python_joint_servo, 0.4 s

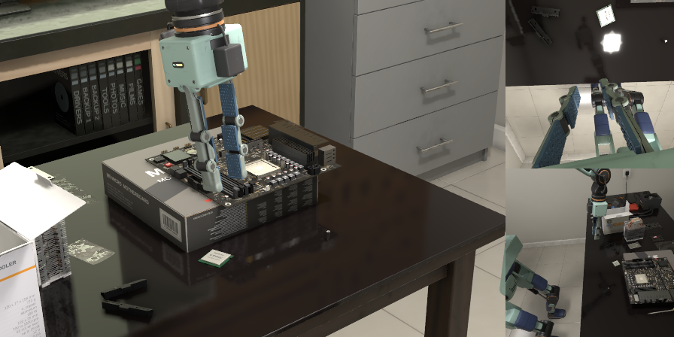R joints -23 42 0 85 1 62 8, 507 207 957, -16 -4 -99, 25 -97 0, 37. Torso joints 402. Camera -322 778 1416, 73 -54 -42, -61 -80 -2
arm.servo_j([-0.399, 0.737, -0.001, 1.492, 0.026, 1.075, 0.136])
arm.gripper.move(0.037)
torso.move(0.402)

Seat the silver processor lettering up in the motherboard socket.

arm.servo_j([-0.316, 0.981, 0.000, 1.239, -0.014, 1.132, -0.015])
